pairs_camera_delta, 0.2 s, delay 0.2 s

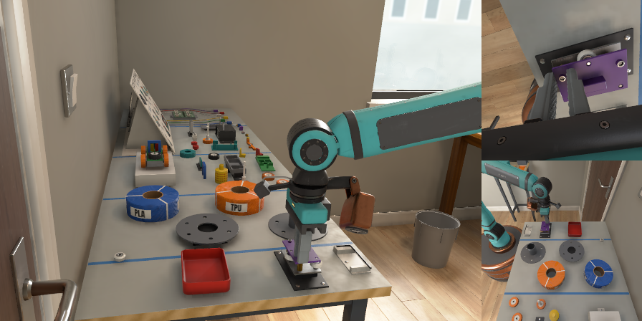R 119 183 819, -3 95 32, -16 -33 93, 14. Base. Camera 494, 4 -95 -32

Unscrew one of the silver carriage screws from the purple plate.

position x=+0 y=+0 z=+1 rotation rx=-0.1 ry=-0.2 rz=+0.6 grip=-12
